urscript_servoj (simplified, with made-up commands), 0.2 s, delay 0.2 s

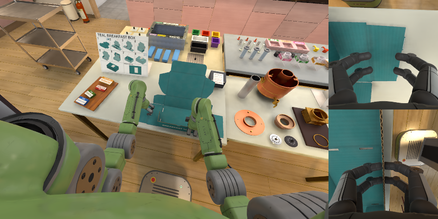R joints -18 -27 75 50 138 123 -25, 435 -82 826, -3 0 -100, -100 0 3, 0, tips 18 -7 130, 18 6 130, -18 7 130, -18 -8 130. L joints 7 -6 51 53 41 -120 -56, 514 248 801, 1 -1 -100, 0 100 -1, 47, tips 18 31 131, 18 -32 131, -18 -31 130, -18 31 130. Torso joints 723. Base. Camera 100 15 1555, 52 11 -85, 21 -98 0
right: servoj([-0.3057, -0.4756, 1.3125, 0.8662, 2.4082, 2.1481, -0.4357])
right: rq_move(255)
right: set_thumb([0.018, -0.007, 0.130])
right: set_index([0.018, 0.006, 0.130])
right: set_middle([-0.018, 0.007, 0.130])
right: set_ring([-0.018, -0.008, 0.130])
left: servoj([0.1199, -0.1049, 0.8826, 0.9315, 0.7228, -2.0989, -0.9748])
left: rq_move(160)
left: set_thumb([0.018, 0.031, 0.131])
left: set_index([0.018, -0.032, 0.131])
left: set_middle([-0.018, -0.031, 0.130])
left: set_ring([-0.018, 0.031, 0.130])
set_torso([0.723])
set_base([0.000, 0.000, 0.0000])

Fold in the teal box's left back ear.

right: servoj([-0.3067, -0.4714, 1.3072, 0.8609, 2.4089, 2.1455, -0.4366])
right: set_thumb([0.018, 0.010, 0.115])
right: set_index([0.018, -0.021, 0.108])
right: set_middle([-0.018, -0.018, 0.111])
right: set_ring([-0.018, 0.020, 0.106])
left: servoj([0.2269, 0.1672, 0.6822, 0.8217, 0.6093, -1.8367, -1.2138])
left: rq_move(162)
left: set_thumb([0.018, 0.032, 0.130])
left: set_middle([-0.018, -0.032, 0.130])
set_base([0.000, 0.000, 0.0002])
